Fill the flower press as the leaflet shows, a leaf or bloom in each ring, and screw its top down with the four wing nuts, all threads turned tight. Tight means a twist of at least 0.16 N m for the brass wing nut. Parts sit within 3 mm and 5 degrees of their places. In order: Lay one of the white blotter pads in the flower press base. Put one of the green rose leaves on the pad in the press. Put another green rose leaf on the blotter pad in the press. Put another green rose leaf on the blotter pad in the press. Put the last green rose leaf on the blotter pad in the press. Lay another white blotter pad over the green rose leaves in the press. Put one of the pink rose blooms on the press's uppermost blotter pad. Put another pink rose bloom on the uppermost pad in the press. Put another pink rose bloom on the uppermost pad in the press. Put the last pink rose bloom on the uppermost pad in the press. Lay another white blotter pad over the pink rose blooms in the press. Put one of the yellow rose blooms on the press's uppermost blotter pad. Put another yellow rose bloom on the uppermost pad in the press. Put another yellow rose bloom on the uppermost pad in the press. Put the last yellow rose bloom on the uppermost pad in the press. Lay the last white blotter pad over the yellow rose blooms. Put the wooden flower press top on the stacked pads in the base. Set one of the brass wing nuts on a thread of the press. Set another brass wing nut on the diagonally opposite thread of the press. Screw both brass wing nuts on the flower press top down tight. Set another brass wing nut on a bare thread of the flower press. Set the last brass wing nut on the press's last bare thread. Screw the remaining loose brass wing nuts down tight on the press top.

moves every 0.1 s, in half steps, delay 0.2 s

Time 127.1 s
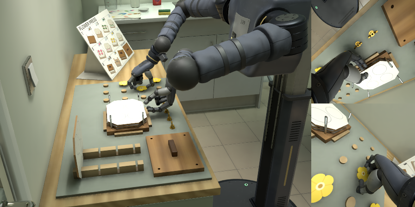C527 R479655588500600500402500478027t516518607i516576608m506544568r490541561l478540555e533582665 L491642526408536484464407493014t515467624i524438625m506439625r490460566l479461560e516584460

L523420471526460505500
R498492494 L518430453538440506500e512490457
R497480488500502500500e490492494 L512448443546428506500e516480447
R493466470500504500500 L509458440550424508500e524482441
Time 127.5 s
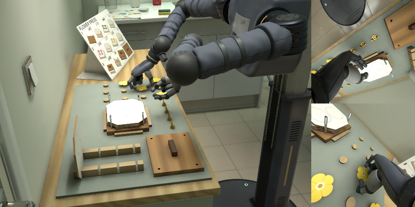C527 R479655588500600500402500479027t516518607i516576608m506544568r490541561l478540555e532582665 L497625522412538471470409473014t515467624i524438625m506439625r490460566l479461560e517580455

R486452445500508500500 L509460440550426508500e529476437
R479442419500512500500 L503460438548426506500e533476435
R476436405500514500500 L491462436548426508500
R474440397502514500500 L477466433550426508500
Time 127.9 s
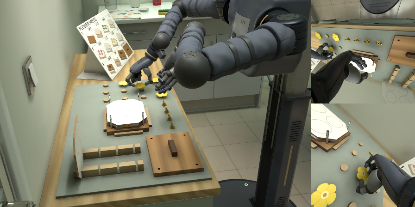C527 R477646579500600499401500483027t516518607i516576608m506544568r490541561l478540555e522582658 L500616508435550443503427432014t515467624i524438625m506439625r490460566l479461560e524575441

R471450389502516500500e409502394 L461470430550426506500
R471470385500516500500e419504379 L441476424548426506500
R469492381500516500500e433510375 L419482421546428508500
R469508381500518500500e446514368 L403486424544432508500
